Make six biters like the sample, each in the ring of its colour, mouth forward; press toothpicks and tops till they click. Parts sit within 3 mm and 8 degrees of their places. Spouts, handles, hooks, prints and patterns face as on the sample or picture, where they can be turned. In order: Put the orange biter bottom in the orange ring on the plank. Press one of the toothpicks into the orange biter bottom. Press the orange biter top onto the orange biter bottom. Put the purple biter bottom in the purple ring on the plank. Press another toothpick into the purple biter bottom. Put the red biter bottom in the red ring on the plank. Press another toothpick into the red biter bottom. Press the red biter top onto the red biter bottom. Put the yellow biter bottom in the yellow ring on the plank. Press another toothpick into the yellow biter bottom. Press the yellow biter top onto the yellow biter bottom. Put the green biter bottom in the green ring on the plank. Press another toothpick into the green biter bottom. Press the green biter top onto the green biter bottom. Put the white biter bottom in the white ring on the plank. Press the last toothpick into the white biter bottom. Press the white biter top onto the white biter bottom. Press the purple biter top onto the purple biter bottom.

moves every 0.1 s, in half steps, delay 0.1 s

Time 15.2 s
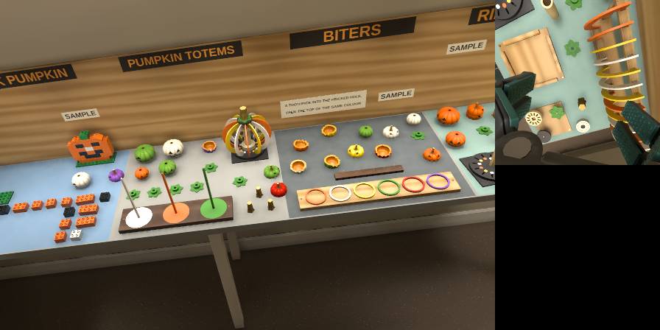C542 R746705547500600500552500586112e723572457

hold
R500494500
R500480500e500482500
R499464497e500464500
R499452497e501454498
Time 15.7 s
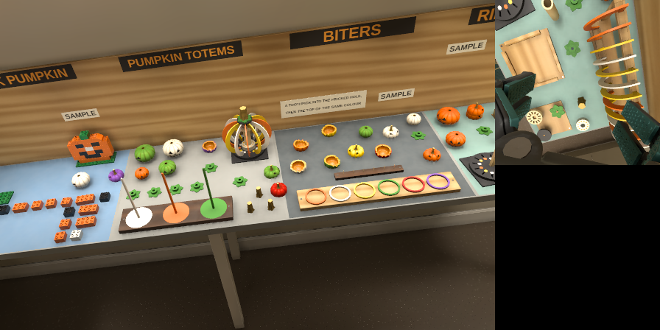C542 R746700547500600500552500586112e723568457

R501450498e500456496
R500452500e499458497
R500456500e500458500
R500464500e500460504
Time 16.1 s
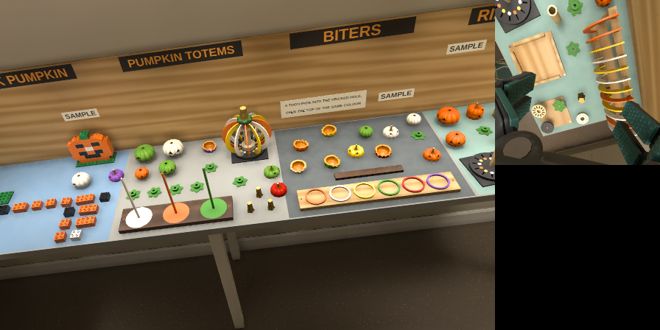C542 R746690547499600500552500586112e723558456

R501478498e500468509
hold
R498500499
hold
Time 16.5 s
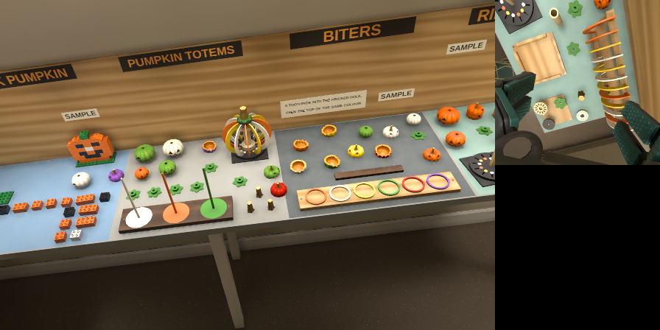C542 R746687547500600500552501586112e723554457

hold
hold
B501500502
R500500500 B503500507
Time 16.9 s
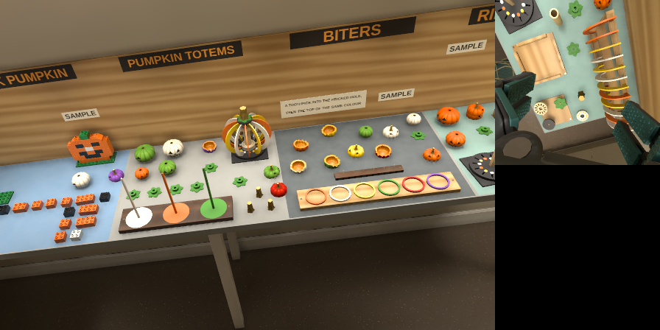C542 R746687547499600500551500586112e723554457

B507500516
B510500525
R494500499 B514500533
B517501540
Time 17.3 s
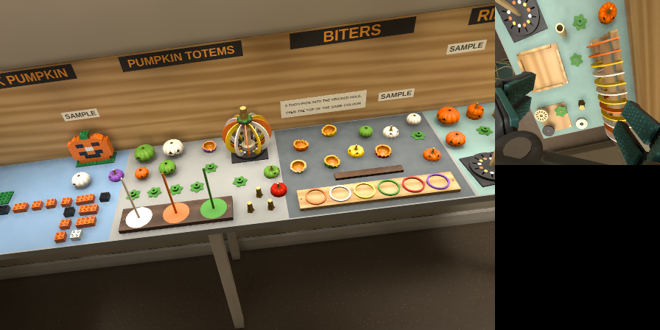C542 R729687547499600500545501589112e713554456

B520501547
R496498500 B523501553
B526501559
B528502566
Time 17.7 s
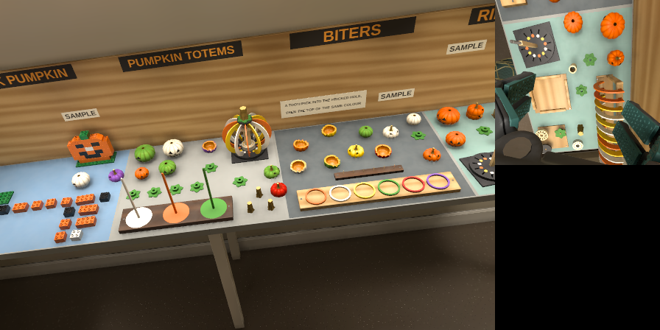C542 R692687543499600500530501595112e690554450

R497500496 B530502571
B532502573
R499498497 B533502576
B534503580
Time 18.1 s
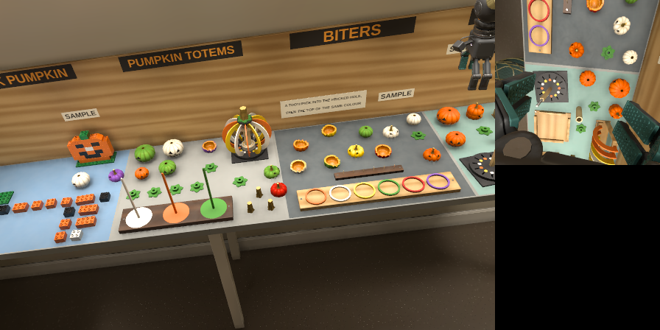C542 R641687528500600499508501600112e660554436

B535503582
B536503580
B535503579
B535503580
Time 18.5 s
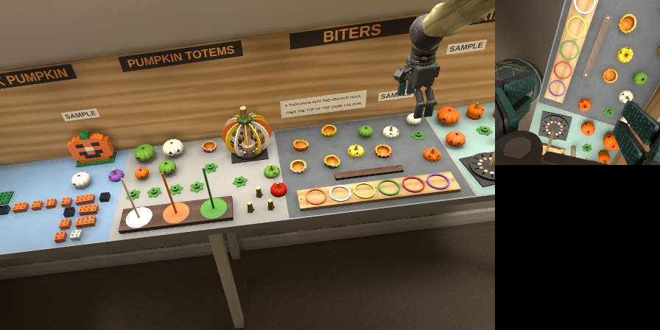C542 R584687492500600499480501598112e632554413

B534503578
B532503574
B531502570
B529502565
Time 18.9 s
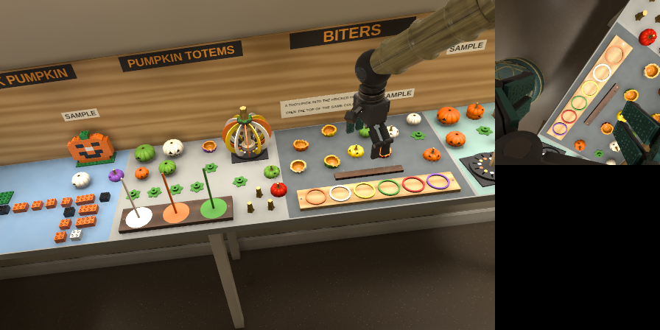C542 R551687458500600500461500592112e611554387

B526502562
B524502557
B522502549
R504498502 B519501541
